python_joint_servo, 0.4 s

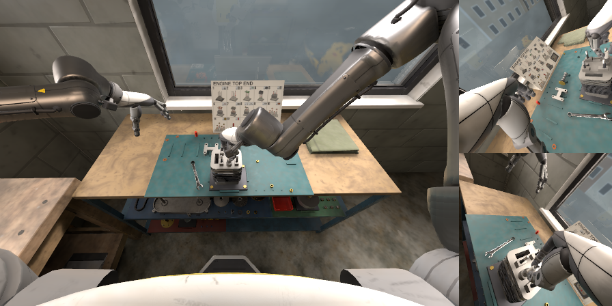R joints 115 42 -129 136 23 -44 119, 492 0 224, 0 -1 -100, 83 56 -1, 1, tips 16 38 134, 17 63 135, 7 47 71, -11 45 63. L joints 74 89 -76 129 77 -44 30, 580 284 298, 0 0 -100, -81 58 0, 104, tips 8 13 132, 25 -115 134, 7 -115 134, -11 -116 130. Torso joints 826. Base. Head 0 50. Camera 133 0 670, 64 0 -77, 0 -100 0
right.servo_j([2.005, 0.731, -2.256, 2.373, 0.404, -0.769, 2.083])
right.gripper.move(0.001)
right.move_thumb(0.016, 0.038, 0.134)
right.move_index(0.017, 0.063, 0.135)
right.move_middle(0.007, 0.047, 0.071)
right.move_ring(-0.011, 0.045, 0.063)
left.servo_j([1.293, 1.545, -1.325, 2.259, 1.341, -0.771, 0.525])
left.gripper.move(0.104)
left.move_thumb(0.008, 0.013, 0.132)
left.move_index(0.025, -0.115, 0.134)
left.move_middle(0.007, -0.115, 0.134)
left.move_ring(-0.011, -0.116, 0.130)
torso.move(0.826)
base.move(0.000, 0.000, 0.000)
head.move(-0.002, 0.873)

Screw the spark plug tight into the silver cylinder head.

right.servo_j([1.973, 0.795, -2.315, 2.060, 0.097, 0.125, 1.478])
right.gripper.move(0.004)
right.move_thumb(0.016, 0.036, 0.134)
right.move_index(0.017, 0.065, 0.135)
right.move_ring(-0.011, 0.045, 0.062)
left.servo_j([1.291, 1.548, -1.326, 2.257, 1.344, -0.769, 0.520])
base.move(0.000, 0.000, -0.001)
